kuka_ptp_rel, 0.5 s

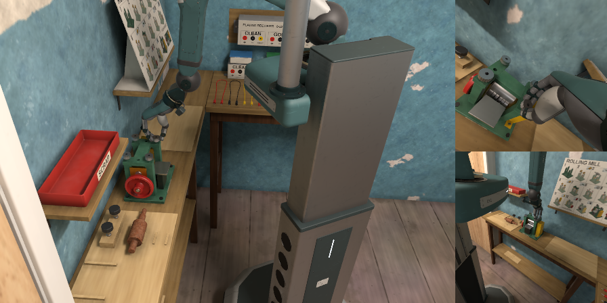R joints -60 56 119 -31 0, 293 428 173, 0 0 -100, 51 86 0, 16, tips 15 29 124, 24 60 126, 6 60 125. Torso joints 936. Base. Camera -791 652 890, 74 -33 -58, -39 -92 2

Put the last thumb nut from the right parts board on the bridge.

PTP_REL {A1 0.06, A2 0.00, A3 -0.01, A4 0.01, A5 -0.03}
GRIP(34.3)
SET_thumb({thumb_x -2.4, thumb_y -26.3, thumb_z 5.3})
SET_index({index_x 2.5, index_y 24.5, index_z 3.9})
SET_middle({middle_x -0.4, middle_y 17.9, middle_z 2.2})
